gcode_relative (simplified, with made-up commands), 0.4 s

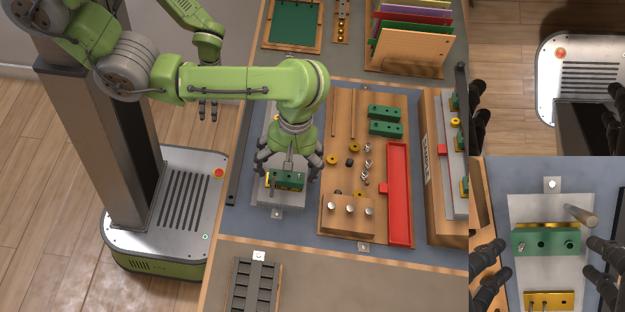R 374 -218 881, 0 0 -100, -100 -1 0, 87, tips 18 -52 146, 18 51 147, -18 50 147, -18 -49 147. L 126 179 603, 0 0 -100, 0 -100 0, 126, tips 18 74 147, 18 -74 147, -18 -74 147, -18 74 147. Base. Camera 357 -750 1692, -10 55 -83, 99 17 -1

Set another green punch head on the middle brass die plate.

T1 G91 G1 X30.7 Y34.1 Z25.3 A0.0 B0.0 C0.0 S84.2
T2 G91 G1 X-0.3 Y0.0 Z0.1
